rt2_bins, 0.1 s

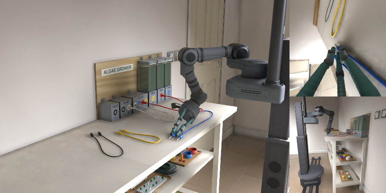R 340 335 880, 1 90 -44, 87 -23 -44, 16. Base. Camera -341 1592 1414, 55 -80 -24, -83 -56 -1

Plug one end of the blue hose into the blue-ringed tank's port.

0 128 127 134 128 128 128 255 128 128 128
